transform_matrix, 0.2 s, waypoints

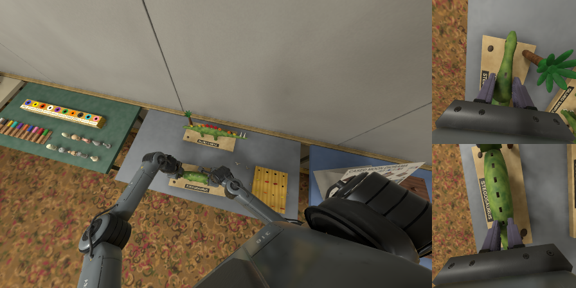R 323 -67 139, 21 21 -95, 71 -71 0, 18. L 459 69 116, -1 0 -100, 71 -71 -1, 38. Base. Camera 206 -31 996, 30 -20 -93, -56 -83 0
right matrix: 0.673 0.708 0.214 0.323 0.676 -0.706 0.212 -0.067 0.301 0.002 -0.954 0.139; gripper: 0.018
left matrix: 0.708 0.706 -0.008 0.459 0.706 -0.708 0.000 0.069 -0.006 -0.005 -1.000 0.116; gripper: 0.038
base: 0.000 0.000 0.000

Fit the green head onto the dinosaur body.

right matrix: 0.674 0.708 0.212 0.322 0.676 -0.707 0.210 -0.067 0.299 0.001 -0.954 0.134
left matrix: 0.708 0.706 -0.006 0.459 0.706 -0.708 0.000 0.068 -0.004 -0.004 -1.000 0.111; gripper: 0.028
